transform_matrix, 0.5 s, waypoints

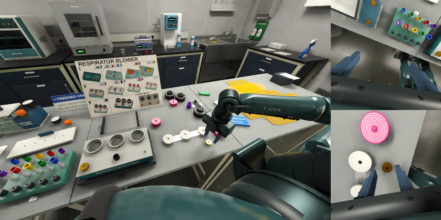R 283 -356 49, 0 0 -100, -98 -19 0, 41. L 373 424 265, 0 0 -100, 0 -100 0, 110. Base. Head -26 41. Camera 105 -37 476, 68 -33 -66, -43 -90 0
right matrix: 0.186 -0.983 0.003 0.283 -0.983 -0.186 0.003 -0.356 -0.002 -0.004 -1.000 0.049; gripper: 0.041
left matrix: 1.000 -0.001 0.001 0.373 -0.001 -1.000 -0.001 0.424 0.001 0.001 -1.000 0.265; gripper: 0.110
base: 0.000 0.000 0.000
head: -0.449 0.720

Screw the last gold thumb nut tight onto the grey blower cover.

right matrix: 0.183 -0.983 0.004 0.279 -0.983 -0.183 0.000 -0.353 0.001 -0.004 -1.000 0.017
left matrix: 1.000 -0.002 0.001 0.373 -0.002 -1.000 0.000 0.424 0.001 0.000 -1.000 0.265
head: -0.448 0.720
